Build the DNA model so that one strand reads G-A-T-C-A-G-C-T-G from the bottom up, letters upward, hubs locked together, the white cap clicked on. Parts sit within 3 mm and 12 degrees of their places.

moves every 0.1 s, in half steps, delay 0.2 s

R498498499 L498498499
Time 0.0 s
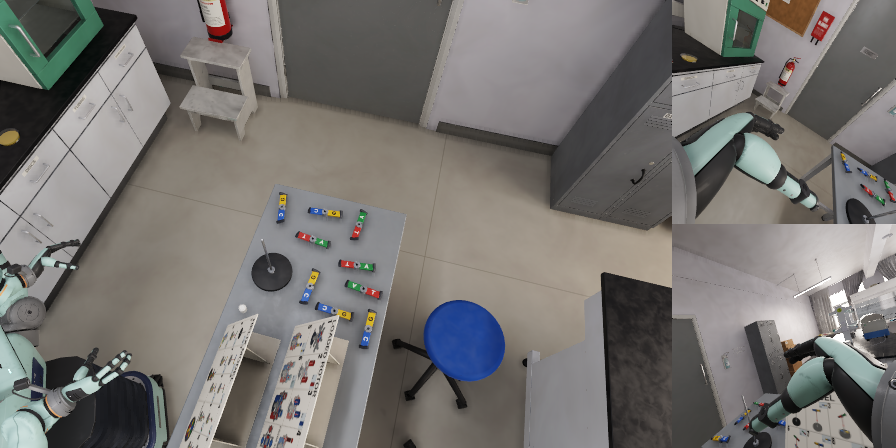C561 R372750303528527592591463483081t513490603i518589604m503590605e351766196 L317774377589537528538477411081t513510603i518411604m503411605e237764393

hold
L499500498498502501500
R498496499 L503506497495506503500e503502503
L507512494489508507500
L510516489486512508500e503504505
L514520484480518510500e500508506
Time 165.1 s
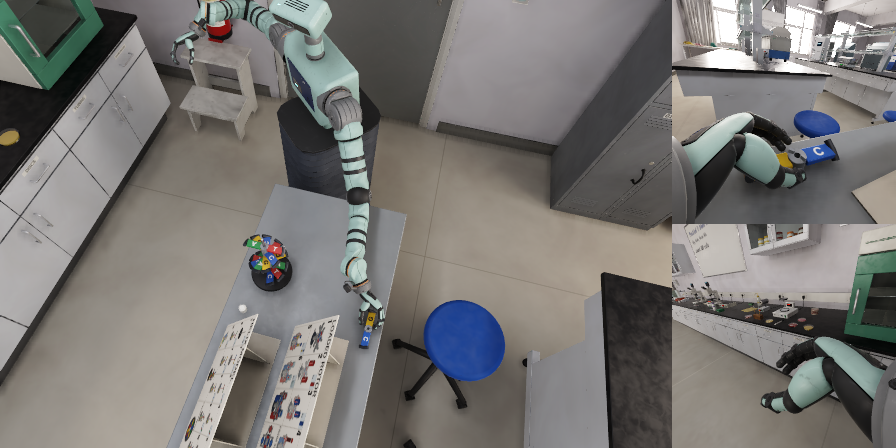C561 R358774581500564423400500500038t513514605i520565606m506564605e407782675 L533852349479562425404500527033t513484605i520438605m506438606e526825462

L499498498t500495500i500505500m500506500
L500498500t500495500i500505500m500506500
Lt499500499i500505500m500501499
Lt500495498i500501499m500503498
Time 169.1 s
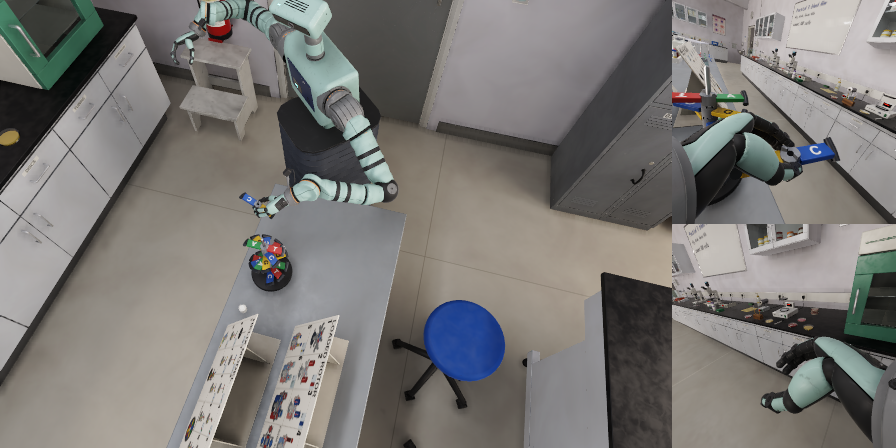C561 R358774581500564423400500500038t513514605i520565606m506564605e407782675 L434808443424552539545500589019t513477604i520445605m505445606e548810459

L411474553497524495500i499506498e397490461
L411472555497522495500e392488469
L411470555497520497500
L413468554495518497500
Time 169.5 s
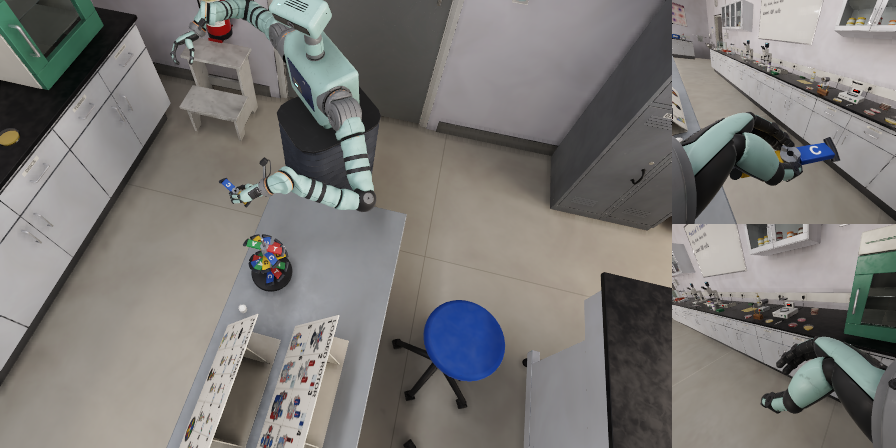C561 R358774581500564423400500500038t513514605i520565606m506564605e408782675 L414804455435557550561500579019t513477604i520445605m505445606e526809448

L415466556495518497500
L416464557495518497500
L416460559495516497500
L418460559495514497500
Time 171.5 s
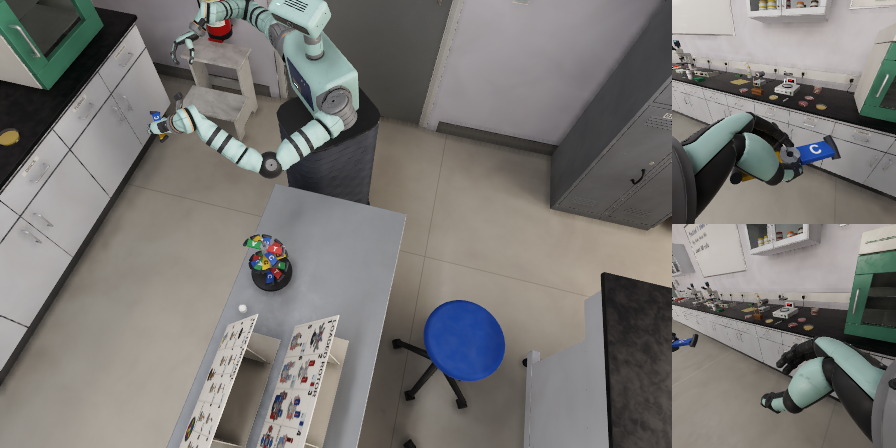C561 R357774582500564423400500500038t513514605i520565606m506564605e408782676 L350776502465568564587500549020t513478605i519446605m505445606e449781465

hold
L505498497
L505496495
hold
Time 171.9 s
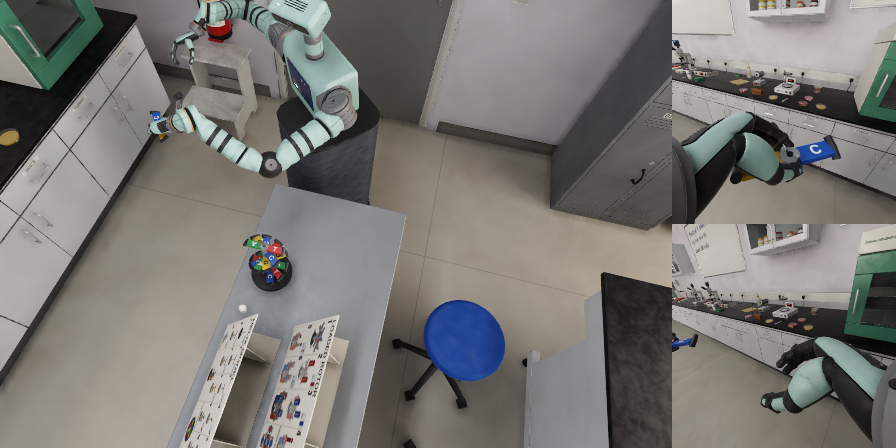C561 R357774582500564423400500500038t513514605i520565606m506564605e408782676 L350776502465568564587500548020t513478605i519446605m505445606e449781465

L504496499
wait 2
B500499501
B502497506
B503494513
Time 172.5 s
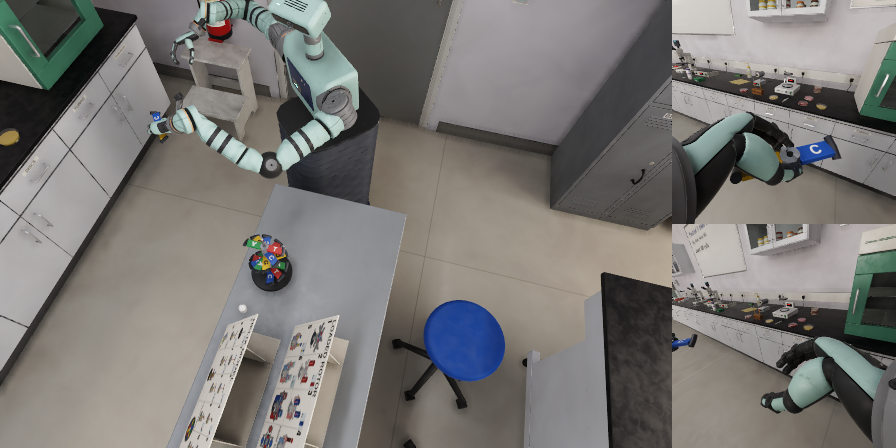C561 R357774582500564423400500500038t513514605i520565606m506564605e408782676 L350776502465568564587500549020t513478605i519446605m505445606e449781464

B505491520
B507488526
B508486532
B510483539
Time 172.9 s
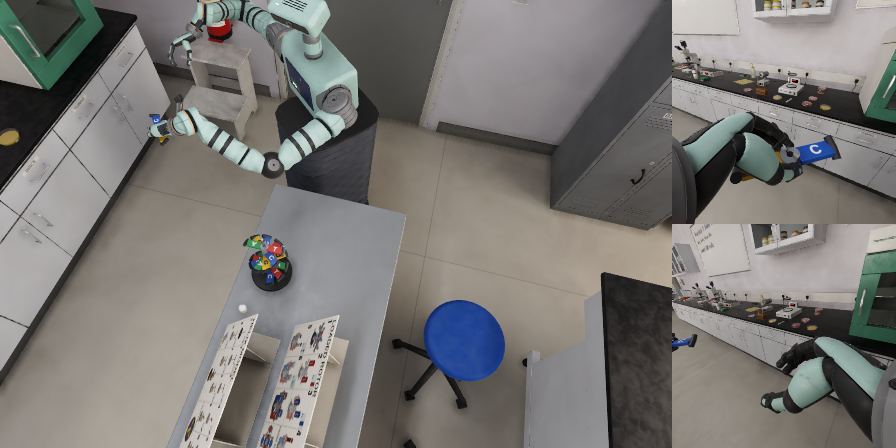C561 R355774578503564423400500496038t513514605i520565606m506564605e401782674 L351776498462568563586500552020t513478605i519446605m505445606e451781464

B512480545
B513477551
B514475556
B516473560
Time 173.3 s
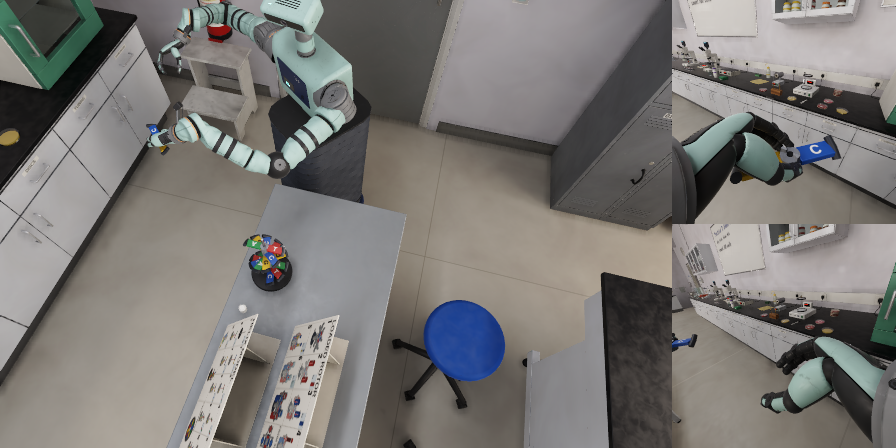C561 R347774566512564424401500485038t513514605i520565606m506564605e382782667 L352776486455568558579500561020t513478605i519446605m505445606e456781464

B518472565
B519470570
B519468573
B520467576
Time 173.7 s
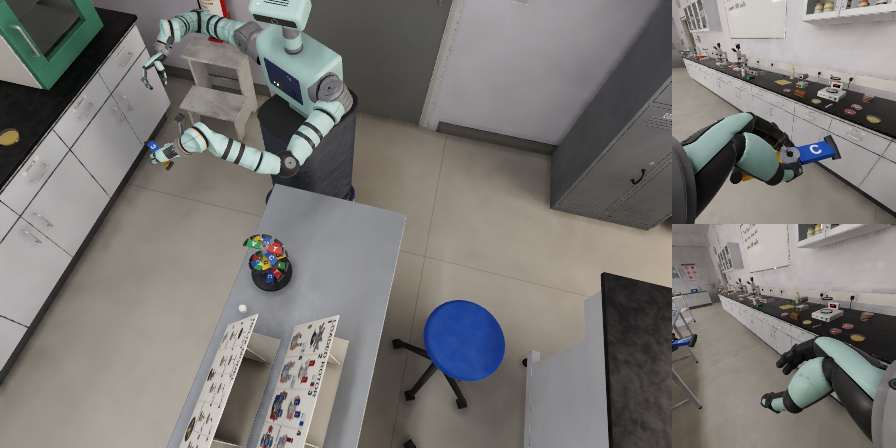C561 R338774546526564428406500467038t513514605i520565606m506564605e354782651 L358776468445568549566500575020t513478605i519446605m505445606e464781466

B521466579
B522465580
B522464581
B523464583
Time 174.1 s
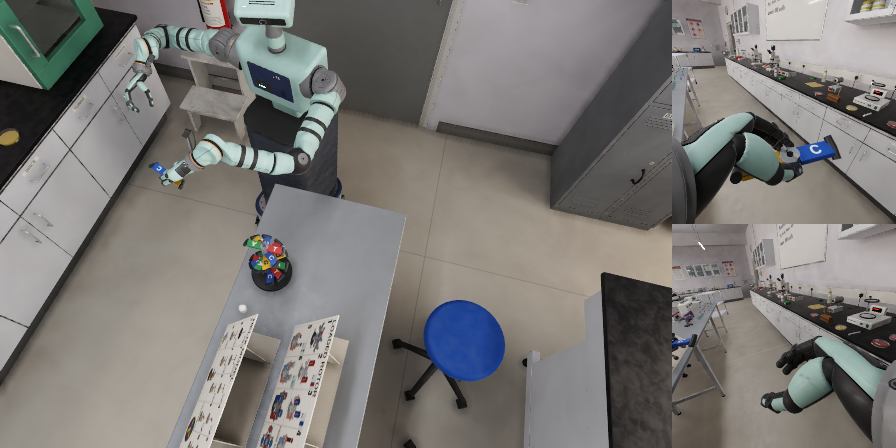C561 R332774519542564436416500446038t513514605i520565606m506564605e324782625 L369776447435568535547500588020t513478605i519446605m505445606e473781470

B523464584
B523464583
B522464582
B522464581
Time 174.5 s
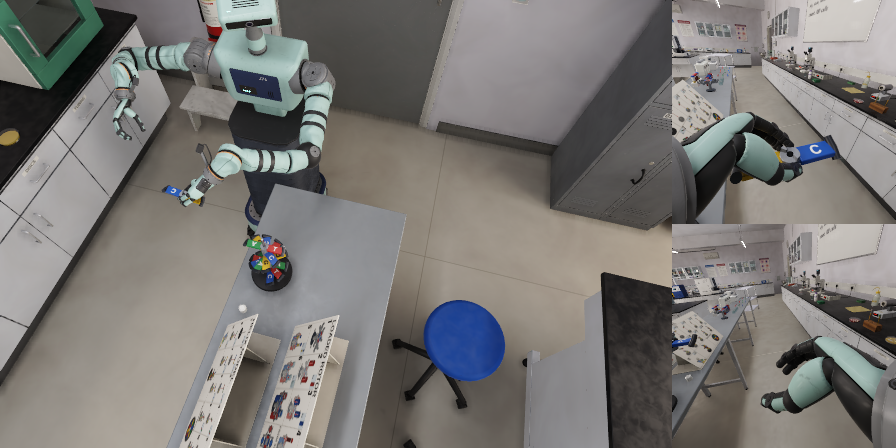C561 R333774488557564448432500426038t513514605i520565606m506564605e298782588 L387776428429568517523500597020t513478605i519446605m505445606e482781476

B521465579
B521467577
B520468574
B519469570
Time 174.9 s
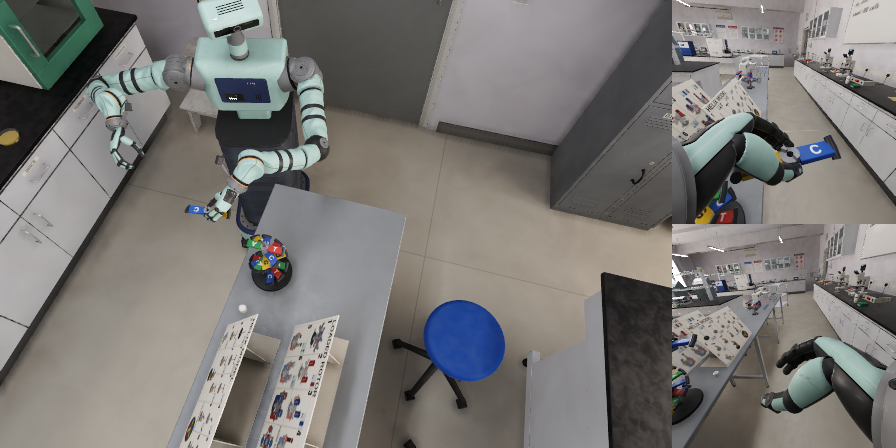C561 R341774459568564464453500412038t513514605i520565606m506564605e283782548 L408776415427568499499500600020t513478605i519446605m505445606e488781484

B518471566
B517473562
B515475557
B513477552
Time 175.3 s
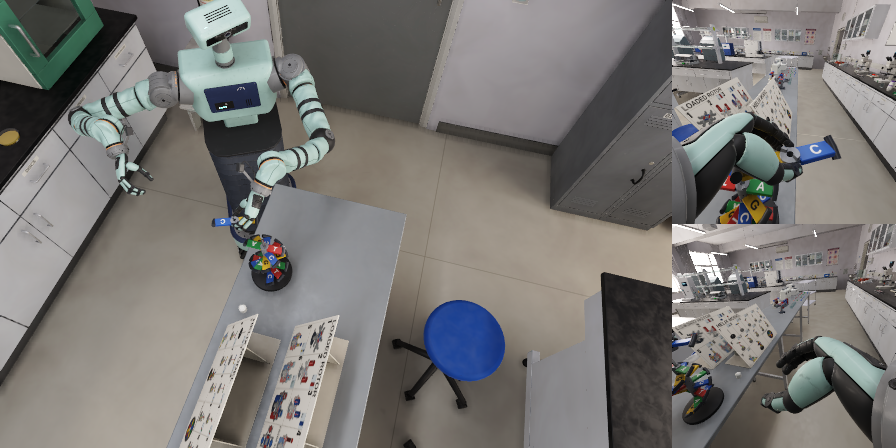C561 R355774436574564479473500404038t513514605i520565606m506564605e278782510 L430776407429568483477500597020t513478605i519446605m505445606e493781493

B512479547
B510482541
B509485535
Lm500506497 B507487528
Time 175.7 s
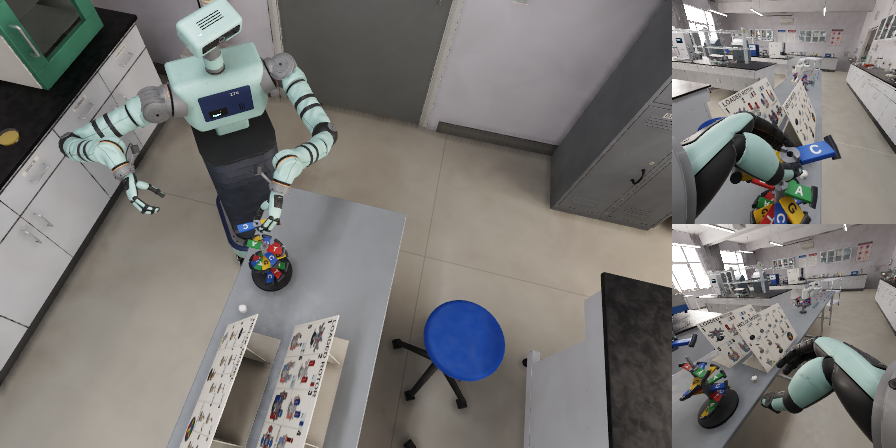C561 R368774421576564492489500401038t513514605i520565606m506564605e280782481 L446776405432568472461500592020t513478605i519446605m505445606e495781500

B505490521
B504493515
B502496509
hold
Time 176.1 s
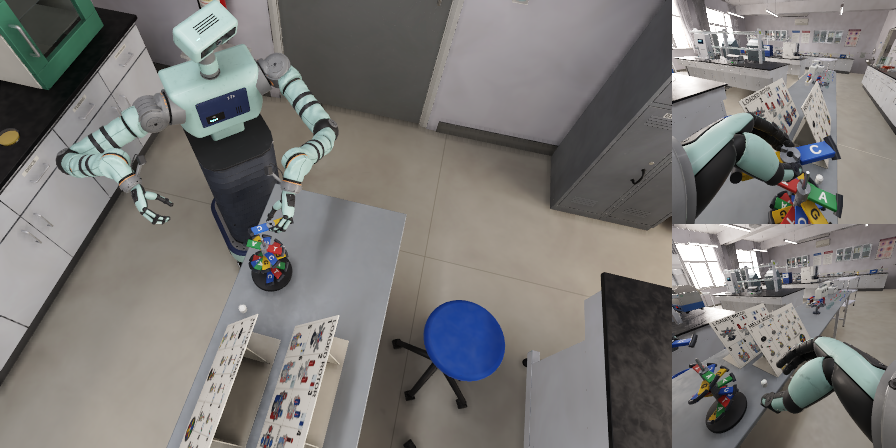C561 R376774413577564499498500400038t513514605i520565606m506564605e283782466 L455776404435568466453500588020t513478605i519446605m505445606e495781503

hold
hold
hold
hold
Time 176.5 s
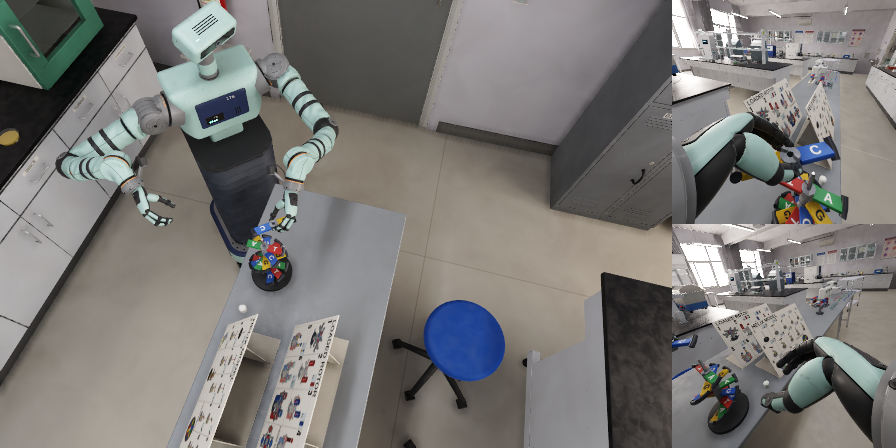C561 R377774413577564500500500400038t513514605i520565606m506564605e283782463 L457776405436568465452500588020t513478605i519446605m505445605e495781504

L497508497
L497516495
L496520493
L496522491
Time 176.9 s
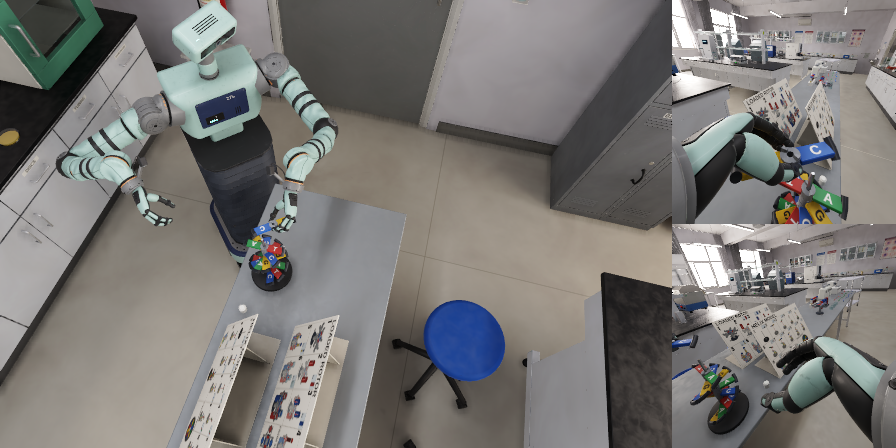C561 R377774412577564500499500400038t513514605i520565606m506564605e283782463 L457777404436568465452500588020t513478605i519446605m505445605e494782504

L497518495
L499510498
L500504500499498498500
L500502500
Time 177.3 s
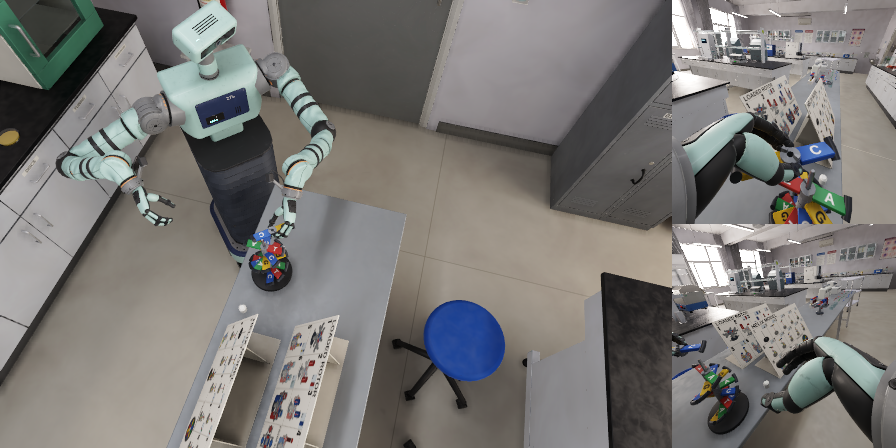C561 R377774413577564500499500400038t513514605i520565606m506564605e283782463 L456782402436568465452500588020t513478605i519446605m505445605e493784503

hold
hold
hold
L490496503498502501500
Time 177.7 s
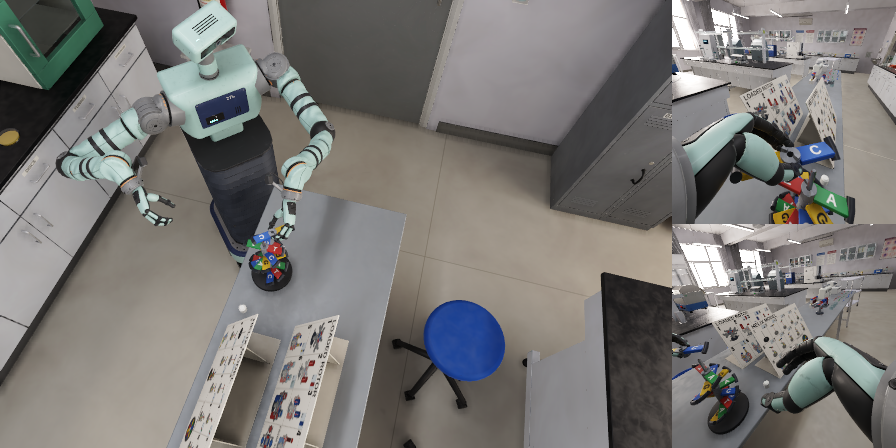C561 R377774413577564500499500400038t513514605i520565606m506564605e283782463 L456783401436569464451500587020t513478605i519446605m505445605e492784503

L479496499
L470498496500502500500
L465500495500504500500
L470504496498504501500
L481508499
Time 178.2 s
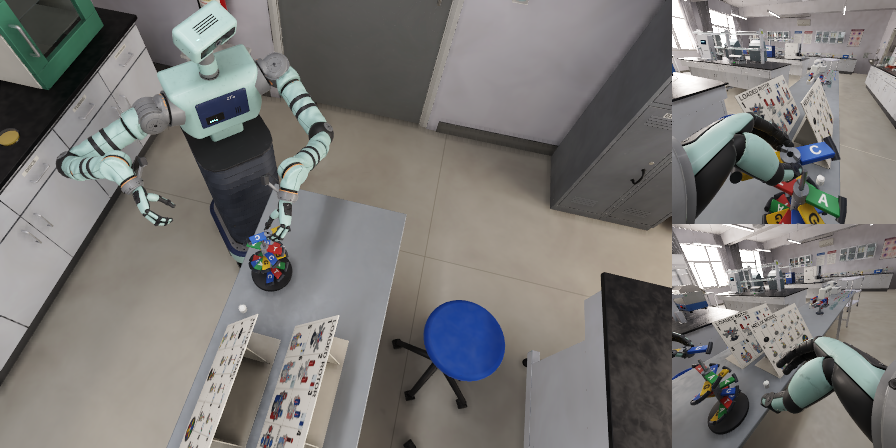C561 R377774413577564500499500400038t513514605i520565606m506564605e283782463 L451783400436568465452500588020t513478605i519446605m505445605e490784501

L492508502
L499506502
L501506504
L499506504
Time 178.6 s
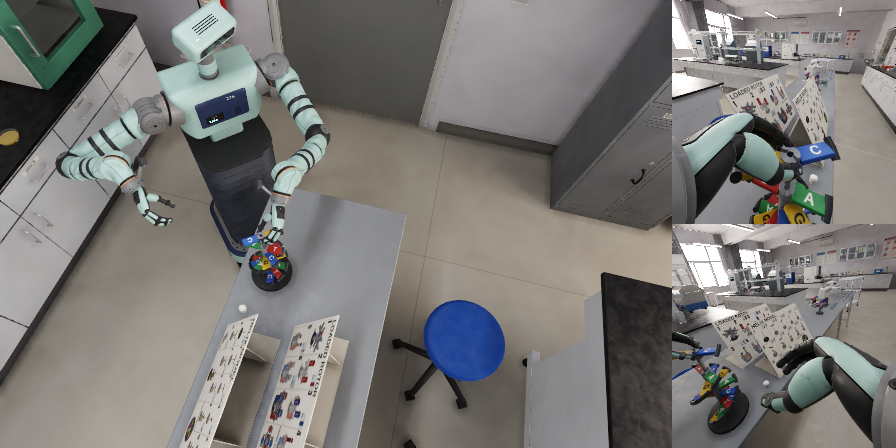C561 R377774413577564500499500400038t513514605i520565606m506564605e283782463 L447785399435568466454501589020t513478605i519446605m505445605e488785500

L499506504
L501506504
hold
hold
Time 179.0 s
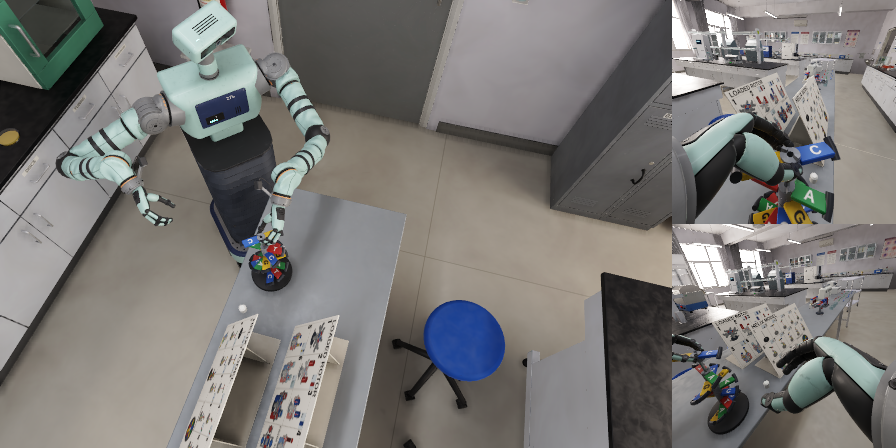C561 R377774413577564500499500400038t513514605i520565606m506564605e283782463 L446787399435568466454501589020t513478605i519446605m505445605e488787501

Lt501492498m500504498
hold
L501498502
L501506504
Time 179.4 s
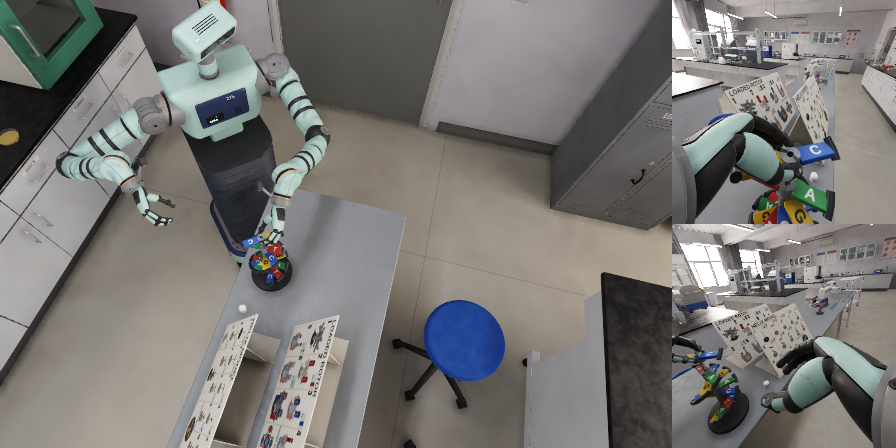C561 R377774413577564500499500400038t513514605i520565606m506564605e283782463 L447788399435568466454501589020t513478605i519446605m505445605e488787501

L501516504
L501524504
L501530504
L501528504
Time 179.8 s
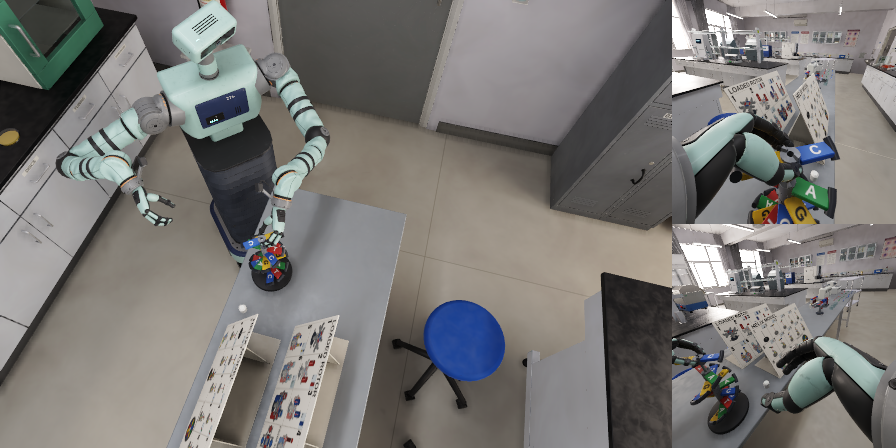C561 R377774413577564500499500400038t513514605i520565606m506564605e283782463 L447791399435568466454501589020t513478604i519446605m505445605e487788501

L501522504500502500500
L501514502500510500500
L501506502500516500500
L501500502500508500500
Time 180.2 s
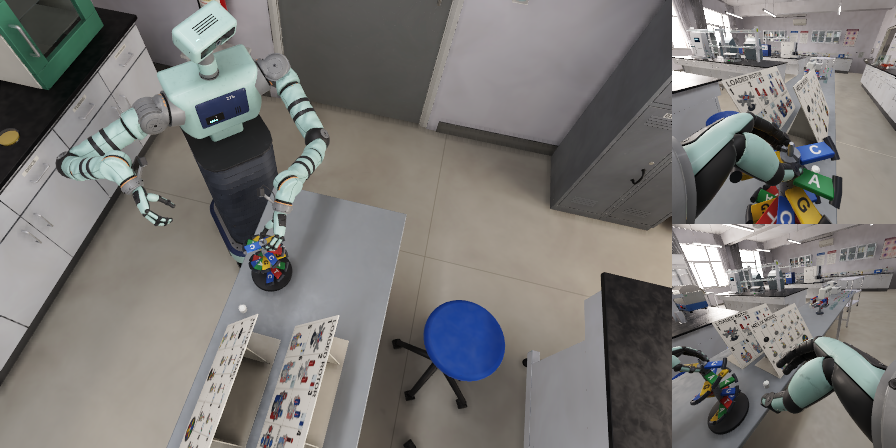C561 R377774413577564500499500400038t513514605i520565606m506564605e283782463 L447797399435568467456501590020t513478604i519446605m505445605e487792502

L501498504500496500500
hold
hold
hold
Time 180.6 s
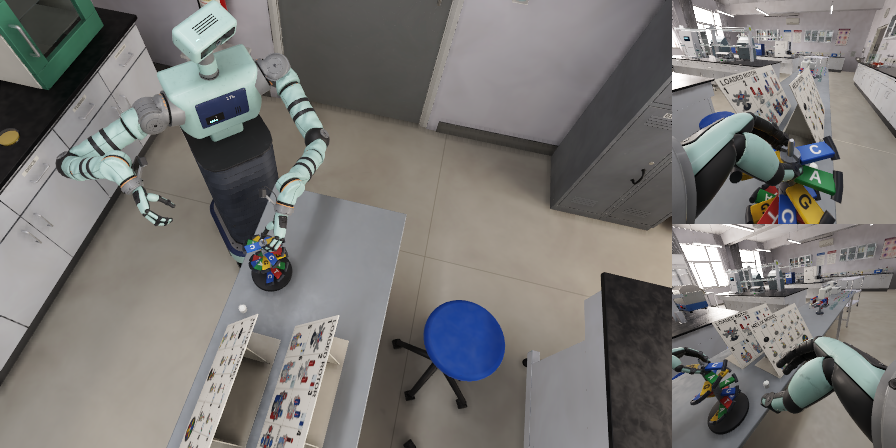C561 R377774413577564500499500400038t513514605i520565606m506564605e283782463 L447798399434568469459501591020t513478604i519446605m506445605e487792502

hold
Lt500494499i500502500m500503500
Lt500498500i500501500m500501500
Lt500501500i500499500m500499500
Lt500501500i500499500
Lt500502500i500498500m500498500
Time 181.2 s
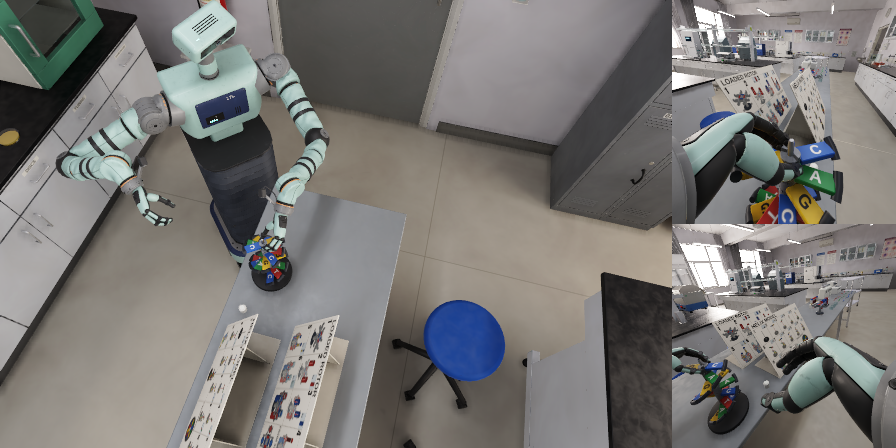C561 R377774413577564500499500400038t513514605i520565606m506564605e283782463 L447798399434568469459501591021t513478605i519445605m506444606e487792502

Lt500502500i500497500m500497500
Lt500506500i500494500m500494500
R502500501 L503492505t500506500i500493500m500493500
R507508494499500498500 L511484510i500494500
R510520485499498496500 L522474513
R518534475500498494500 L531466517
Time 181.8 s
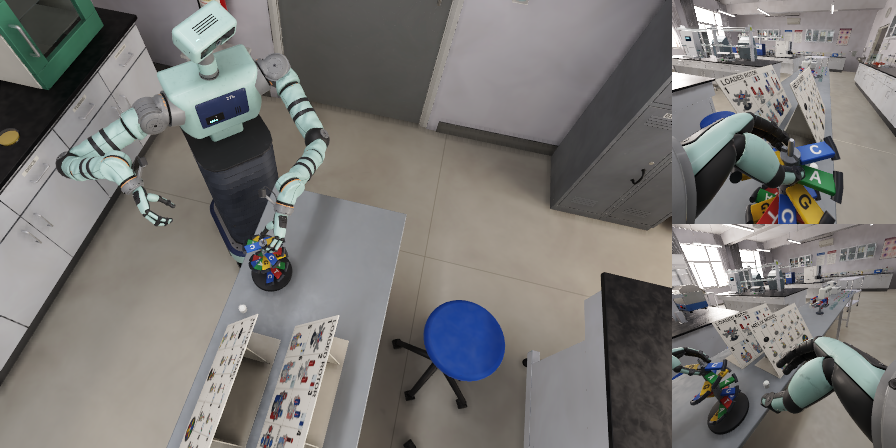C561 R377775412577564500499500400038t513514605i520565606m506564605e283782463 L447798399434568469459501591032t513484605i519439605m506439605e487792502

R523548463500498492500 L537460521500498500500
R529560453499496488500 L542458526
R534568448500496485500e549586489 L547458535500496500500
R535572445500498485500 L551466553500492500500
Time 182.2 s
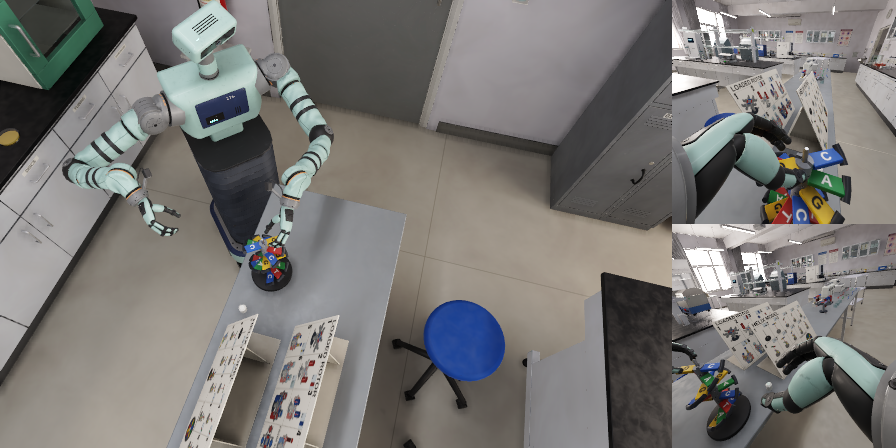C561 R381782406580560501501501400038t513514605i520565606m506564605e287789461 L453792402434568469458501591037t513486605i520436605m506436605e492790504

R537574445499498488500 L553476569498490501500
R539572444498500492500 L555482583499488502500
R541570444498502494500 L557484588501486502500
R541570446499504498500 L557486588501486502500
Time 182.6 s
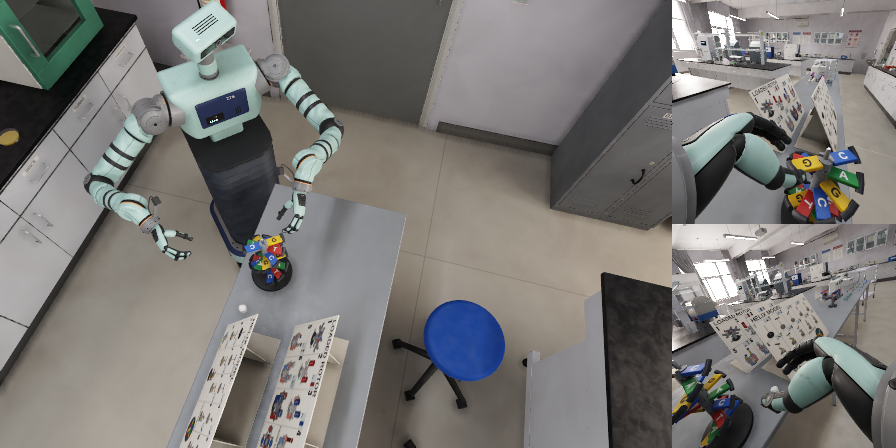C561 R389798394585552504505501400038t513514605i520565606m506564605e298806459 L464785412436568464453502588037t513486605i520436605m506436605e502789513

R539570446499508502500 L557486588501484502500
R540572448498510507500 L559484588501482502500
R541574450499510511500 L557484588501482502500
R539576452499510513500 L557482588501482502500
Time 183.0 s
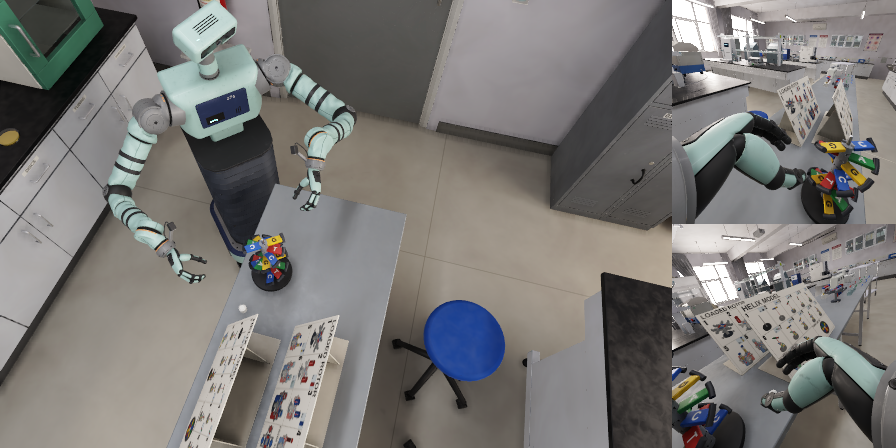C561 R398814381586551502503500400038t513514605i520565606m506564605e311814456 L477782431440567456442502581037t513486605i520436605m506436605e513790530

R536574455499510513500 L557482588501480502500
R531568463499510513500 L555484591501480502500
R527560470501510510500 L553486591501480502500e514478600
R522546480500508508500 L551486592501480502500e506478602
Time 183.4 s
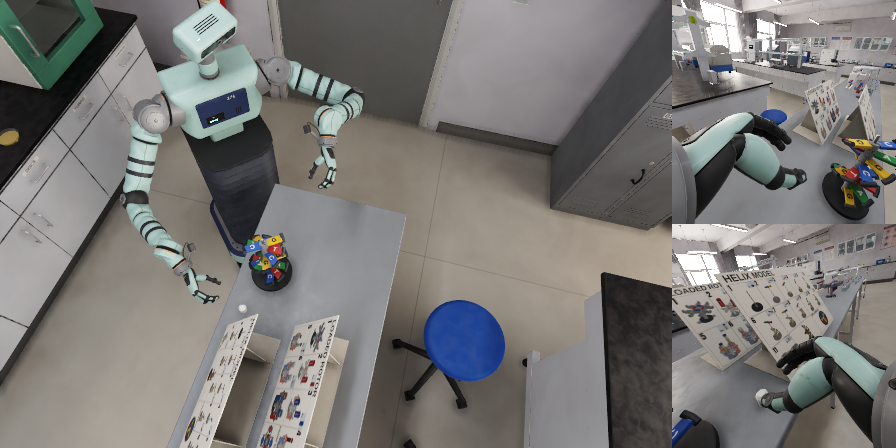C561 R406832370582557497497500400038t513514605i520565606m506564605e325818452 L490779450447566447430501572037t513486605i520436605m506436605e521787551

R515534488 L549488592501482502500e498476608
R509522496 L547488591500484500500e489476606
R504512501 L543488586500484500500e482484596
R502508501 L538492575501486502500e479500578
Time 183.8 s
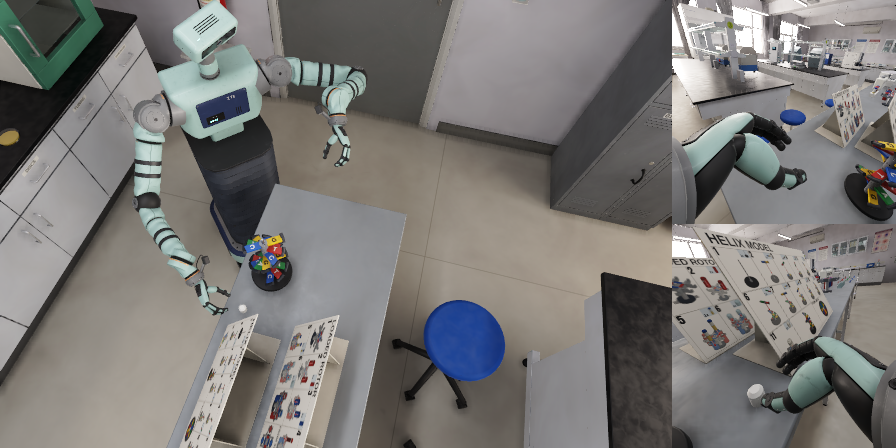C561 R412843365578562494492500400038t513514605i520565606m506564605e335819450 L502776469454565439420500561037t513486605i520436605m506436605e523782574

L531492562500490500500e480512557
R500500500 L523494548500494500500e483516538
L516496531500496500500e488512524
R498496501 L508496516e494506508
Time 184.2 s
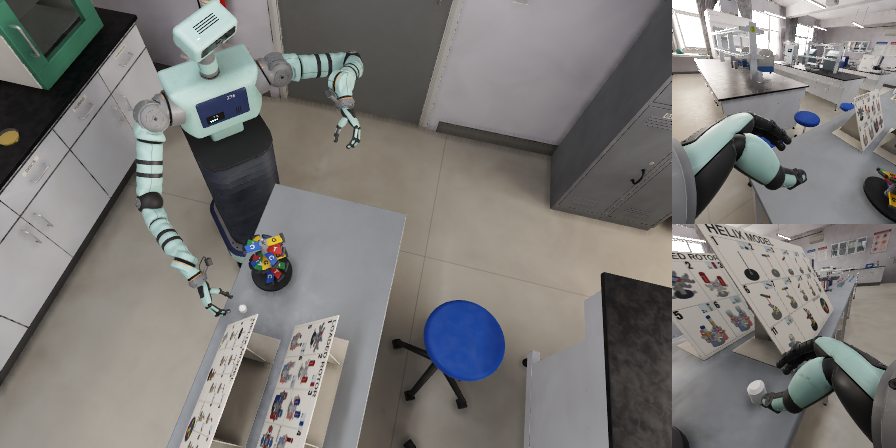C561 R413846364578562493492500400038t513514605i520565606m506564605e336820450 L510775486460564434415501552037t513486605i520436605m506436605e518782592

L500496506502498499500
hold
L498498501500500500500
hold
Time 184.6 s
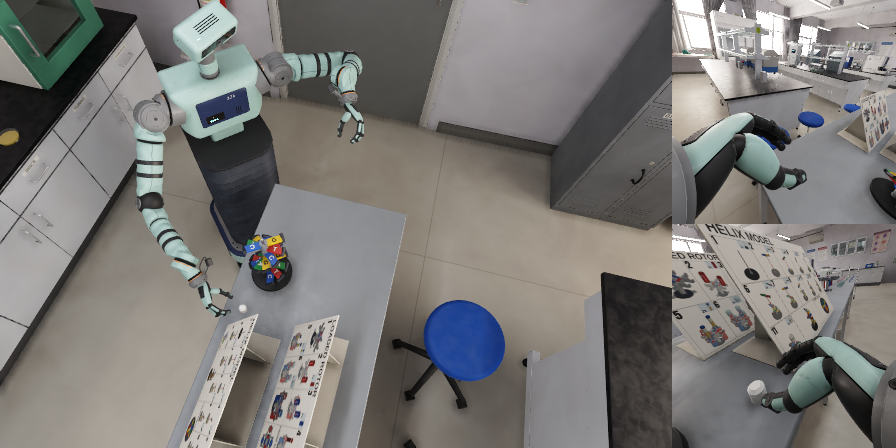C561 R413846364578562493492500400038t513514605i520565606m506564605e336820450 L513774490462564434414501551037t513486605i520436605m506436605e517783595

hold
hold
hold
L494496502
hold
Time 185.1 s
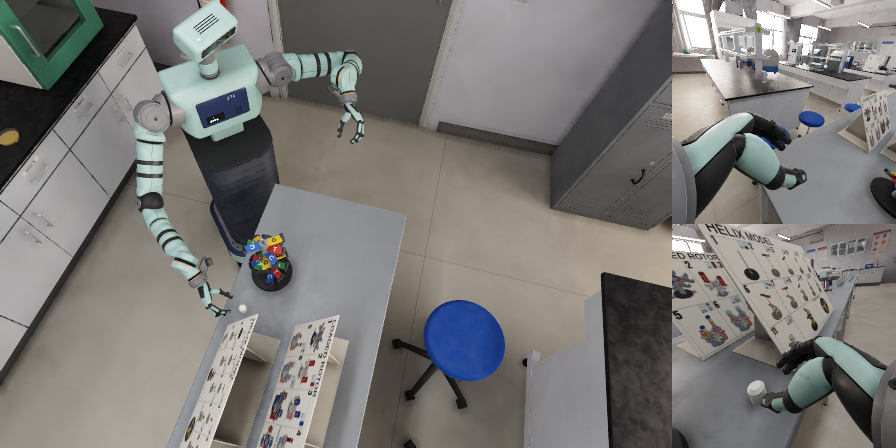C561 R413846364578562493492500400038t513514605i520565606m506564605e336820450 L513774490462564434414500551037t513486605i520436605m506436605e517783595

L496496501
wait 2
R509506502
R519514503
R529520501
